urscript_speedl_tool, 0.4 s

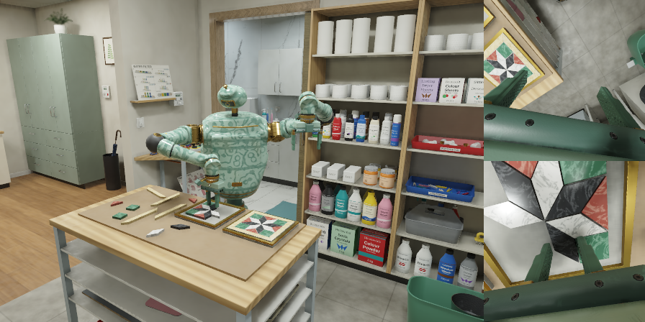R -144 630 1548, 0 100 1, -83 0 56, 40. L 297 337 1519, 0 100 0, 99 0 13, 110. Base. Camera 1555, 0 26 97, 100 0 0

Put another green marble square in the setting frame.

speedl(in_tool([0.021, 0.021, -0.067, 0.01, 0.02, 0.00]), a=5) # right
rq_move(162) # right
speedl(in_tool([0.000, 0.000, 0.000, 0.00, 0.00, 0.00]), a=5) # left
rq_move(0) # left
set_base([0.000, 0.000, 0.000])
